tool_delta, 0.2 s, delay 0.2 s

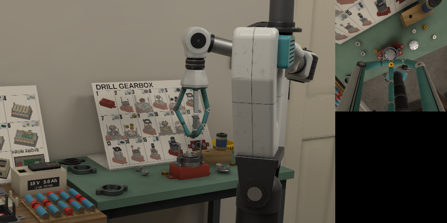R 91 362 1642, 1 100 1, 91 -1 -42, 14, tips 0 -12 199, 12 7 199, -12 7 199. Base. Camera 500, 1 18 98, 100 -4 0

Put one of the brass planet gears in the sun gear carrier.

R493494511500498498486t500503499i496498499m504498499 B500500500
